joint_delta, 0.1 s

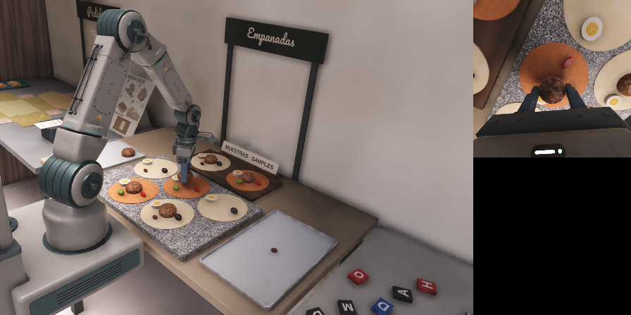R joints -19 25 -11 119 8 37 54, 482 70 885, -1 -1 -100, -78 -62 1, 54. Torso joints 491. Base. Camera -276 -778 1489, 70 58 -42, 67 -74 9

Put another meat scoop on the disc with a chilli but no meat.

R515519505507507474483499 B500500500
